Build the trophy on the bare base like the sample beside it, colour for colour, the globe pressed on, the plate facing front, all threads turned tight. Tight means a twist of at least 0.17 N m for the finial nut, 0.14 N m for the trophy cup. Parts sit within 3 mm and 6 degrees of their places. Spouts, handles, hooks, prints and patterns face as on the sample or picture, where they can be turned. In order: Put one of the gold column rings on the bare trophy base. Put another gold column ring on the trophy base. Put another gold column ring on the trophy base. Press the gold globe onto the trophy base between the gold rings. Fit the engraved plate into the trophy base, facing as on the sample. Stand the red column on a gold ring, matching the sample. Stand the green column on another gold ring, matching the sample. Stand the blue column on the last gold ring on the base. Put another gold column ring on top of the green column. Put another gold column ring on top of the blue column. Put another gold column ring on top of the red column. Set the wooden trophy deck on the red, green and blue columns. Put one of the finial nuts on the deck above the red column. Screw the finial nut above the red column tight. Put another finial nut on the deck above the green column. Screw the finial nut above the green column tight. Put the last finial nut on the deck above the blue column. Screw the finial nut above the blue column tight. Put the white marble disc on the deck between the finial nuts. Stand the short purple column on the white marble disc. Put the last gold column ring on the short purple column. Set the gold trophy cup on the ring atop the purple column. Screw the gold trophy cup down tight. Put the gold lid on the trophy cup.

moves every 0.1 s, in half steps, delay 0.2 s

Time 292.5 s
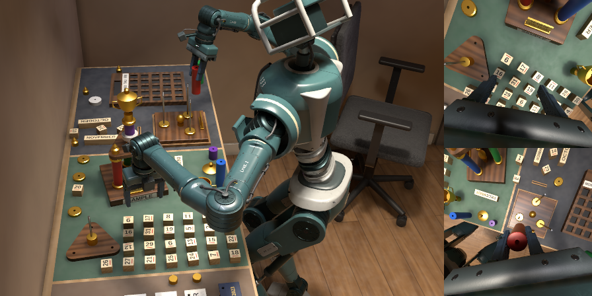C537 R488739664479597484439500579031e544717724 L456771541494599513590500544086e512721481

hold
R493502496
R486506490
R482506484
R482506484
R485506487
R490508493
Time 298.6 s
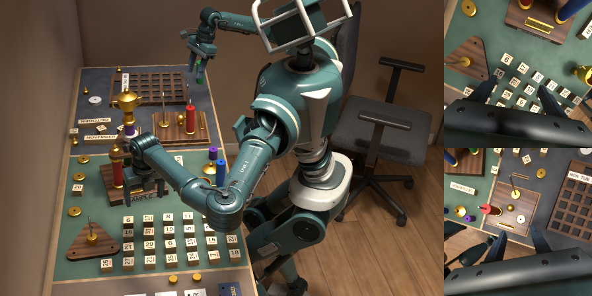C537 R486751699474594480439500579048e567724733 L456771541493599513590500544086e512721481

R510520611
R508522610
R507522608502502499500
R506526610
R505530607503502497500
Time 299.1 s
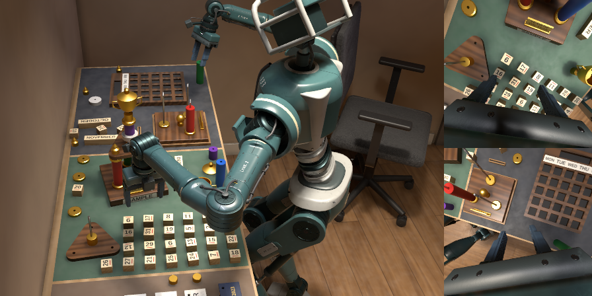C537 R488755726474594480439500579048e575724734 L456771541493599513590500544086e512721481

R502536602504500495500
R498538593505498495500
R496538586505498495500
R494534573505498495500
R495534553
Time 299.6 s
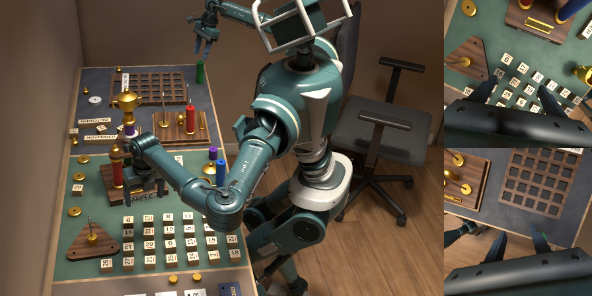C537 R489764753477596482439500580048e568725733 L456771541493599513590500544086e512721481

R496530530503498497500
R498520516
R496510505
hold
hold
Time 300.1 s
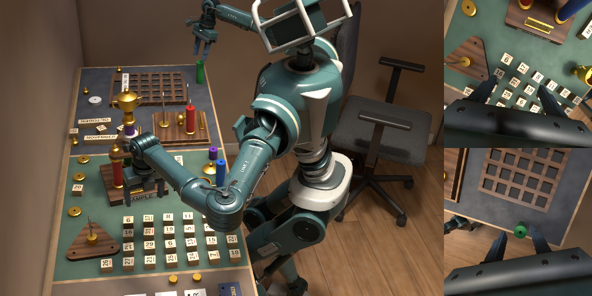C537 R488771763480597484438500579048e562726731 L456771541494599513590500544086e512721481

hold
R500504500
R499522502
R501540504
R499552502
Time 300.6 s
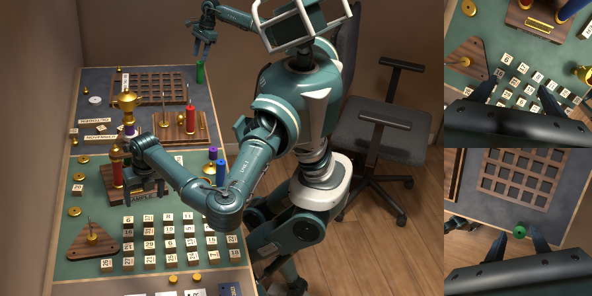C537 R488773764480597484438500579048e561726731 L456771541493599513590500544086e512721481

R500554500
R501548498
R500534500
R500516500
hold
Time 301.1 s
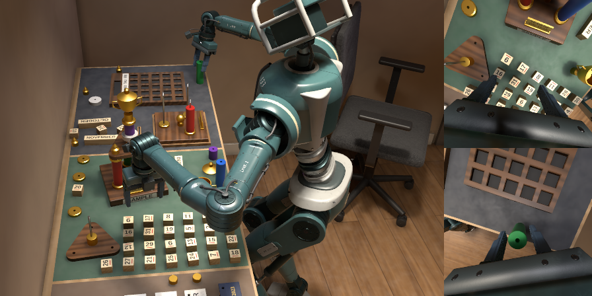C537 R488786764480597484438500579048e561731730 L456771541493599513590500544086e512721481

hold
hold
R500500500500500500460
R500500500500500500460
R500500500500500500460
R500500500500500500463
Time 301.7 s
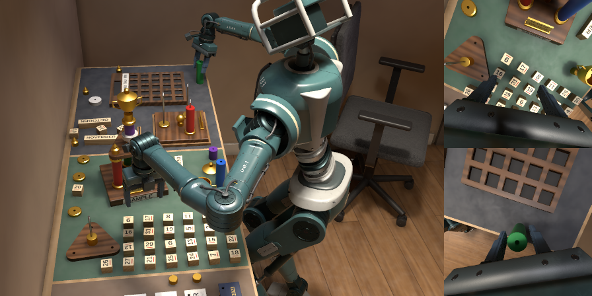C537 R488786764480597484438500579037e561731730 L456771541493599513590500544086e512721481

hold
hold
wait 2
R500480500
R499458498
R496440486500506500500
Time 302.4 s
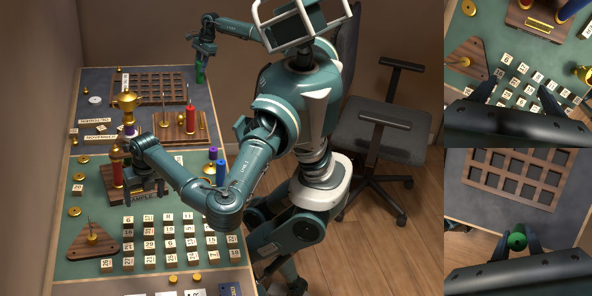C537 R488785764480597484438500579031e561731730 L456771541494599513590500544086e512721481

R492436469500512500500
R485440442500518500500
R479446419500526500500
R474452407500530500500
R475454406499530502500
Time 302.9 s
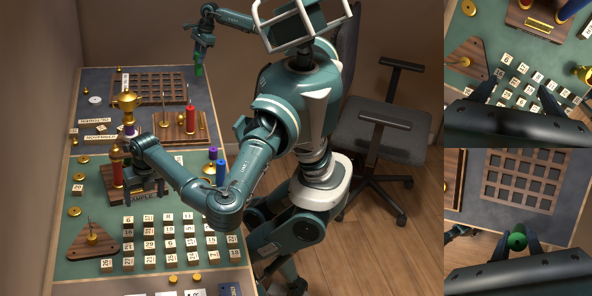C537 R485770752478597487449500586031e567727732 L456771541494599513590500544086e512721481

R475454406499532502500e498488501
R475456406498532499500e486484498
R474456403498532499500
R473460405500532500500
R472460401499532502500
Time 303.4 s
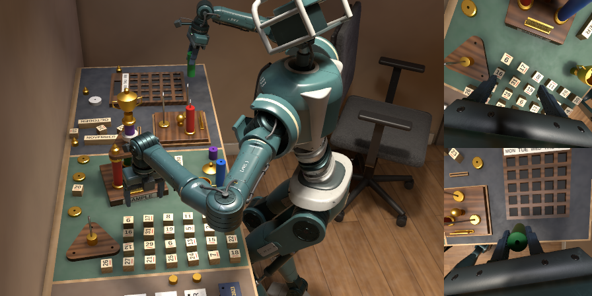C537 R479758727475597494476500597031e565724732 L456771541493599513590500544086e512720481

R474462401500532500500
R474462403500530500500
R474464403500532500500
R474464401498532501500
R474464403498530501500
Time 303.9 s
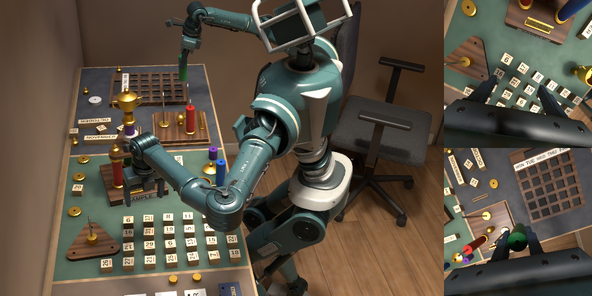C537 R472748701474597502505499600031e550721727 L456771541494599513590500544086e512720481

R477468406500530500500e434464460
R478470410500528500500e443450459
R480474424500524500500e449458459
R484480439500520500500e462460464
R490492455500514500500e476468474
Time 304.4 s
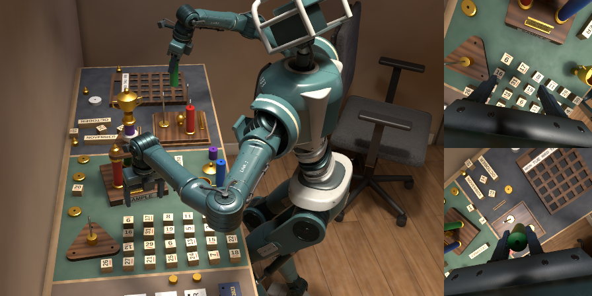C537 R466739677475597508530500595031e534712716 L456771541493599513590500544086e512721481

R494502471499508502500e487486486
R496506486498504501500e493502494
R499506496
hold
R500502500
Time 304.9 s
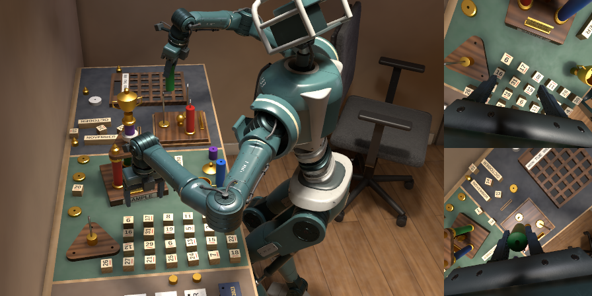C537 R464739670476597509537500593031e530708712 L456771541493599513590500544086e512721481

R500500500
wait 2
R491502504
R481504507
R477506508
R475506507502500501500
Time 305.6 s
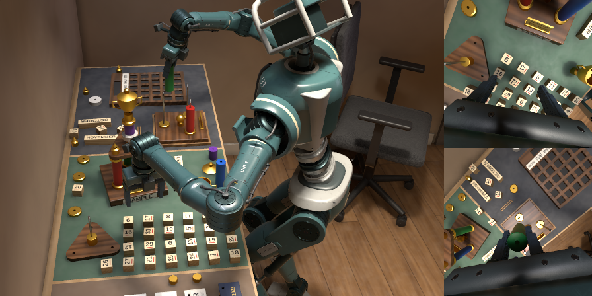C537 R462740670476597509537500593031e530708712 L456771541493599513590500544086e512721481

R479506507
R484506506
R493508504
R498510501
R500510500
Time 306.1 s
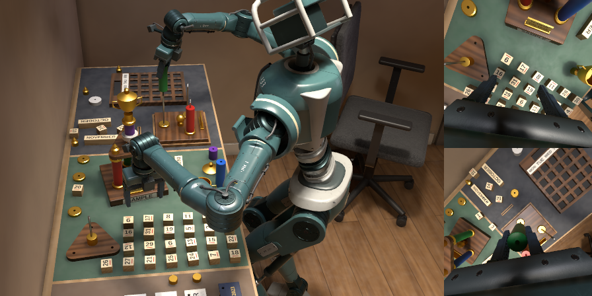C537 R458742672476596510537500593031e528709710 L456771541493599513590500544086e512721481

R501512498
R501516498
R500518500
R499518502
R502518501
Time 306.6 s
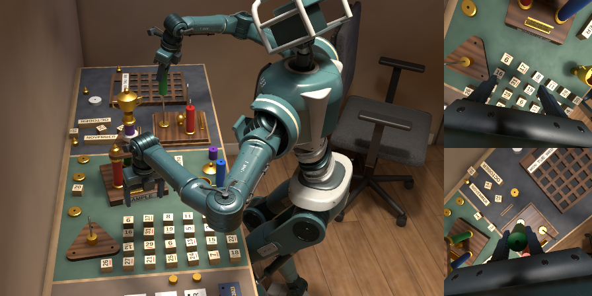C537 R458745672476596510537500593031e528711710 L456771541494599513590500544086e512721481

R502512501
hold
hold
R500504500
R500520500
R501542498
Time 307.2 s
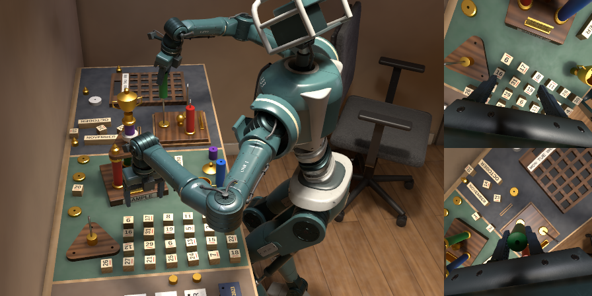C537 R458748672476596510537500593031e529712711 L456771541493599513590500544086e512721481

R501560498
R501572498
R501576498
R501574498498500499500
R503568497
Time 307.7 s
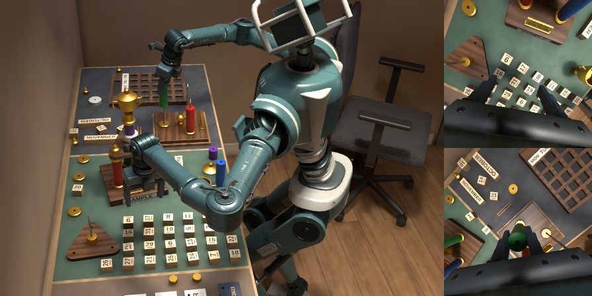C537 R458764672475596511538499593031e530720712 L456771541494599513590500544086e512721481

R503558497
R503538497
R501522498
R501510498
hold
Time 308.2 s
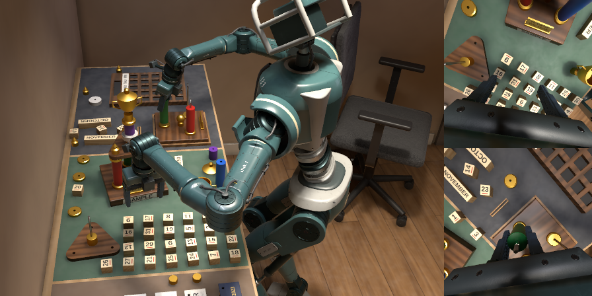C537 R458777672476596510538500593031e530726712 L456771541494599513590500544086e512721481

hold
R500500500
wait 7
R500500500500500500513
hold
hold
hold
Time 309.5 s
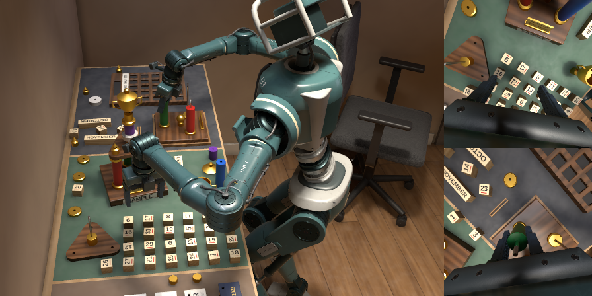C537 R458777672476596510538500593038e530727712 L456771541493599513590500544086e512721481

R500496500
R500478500
R501456498
R501436498
R501428498
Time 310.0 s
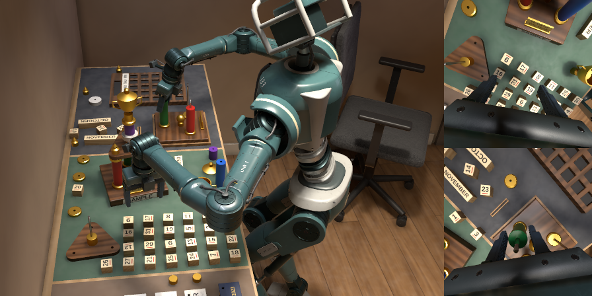C537 R458771672476596510538500593044e530724712 L456771541493599513590500544086e512721481

R504428495501498498500
R510438486501494498504
R523464465499486498500
R539490443498478493500
R554508422498470491500
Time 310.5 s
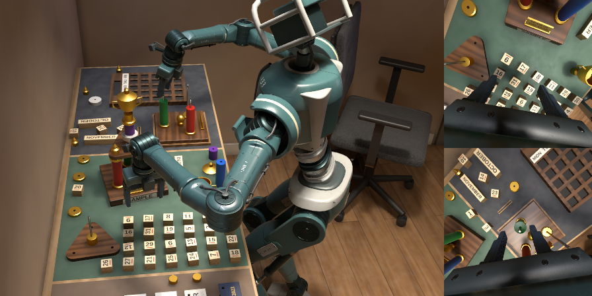C537 R461756666476597508531500595048e529717711 L456771541493599513590500544086e512721481

R563516412496466491500
R566518409496464491500
R566518409499464489500
R566518407501464490500
R569518405501462490500
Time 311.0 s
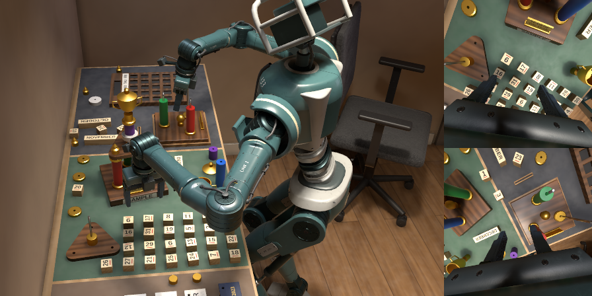C537 R478760643484599500499500600048e525719707 L456771541494599513590500544086e512721481

R568518409501462490500
R565518410501464490500
R566518409501464490500
R566518409503464490500
R564518414502464492500
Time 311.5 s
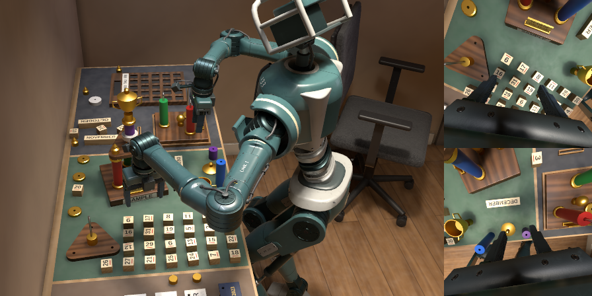C537 R494765621492600497469500595048e517722693 L456771541494599513590500544086e512721481

R560516419502466492500
R554514428502470492500
R544514440504476495500
R531518457501482496500
R518520474501490498500
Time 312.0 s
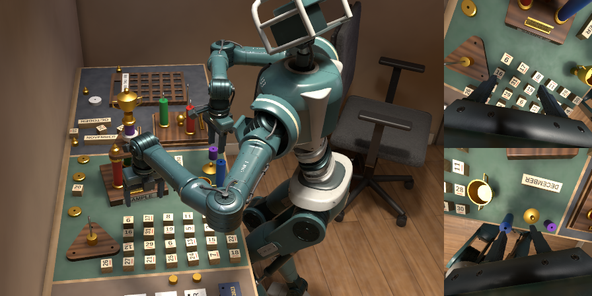C537 R510769599499600500441500581048e510723675 L456771541494599513590500544086e512721481

R508516486
R504510495500498500500
hold
R500500500
hold
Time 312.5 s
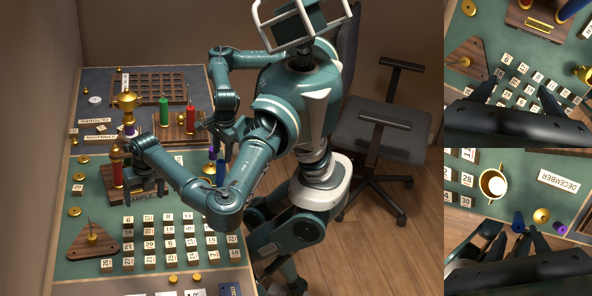C537 R512772597500600500438500579048e509725671 L456771541493599513590500544086e512721481

hold
R500504500
R500520500
R498540499
R498552499
R500554500
R500546500
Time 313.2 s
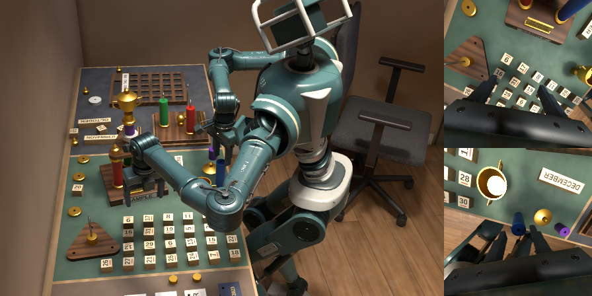C537 R512778596500600500438500579048e510728671 L456771541493599513590500544086e512721481

R500532500
R500516500
hold
hold
R500500500500500500460
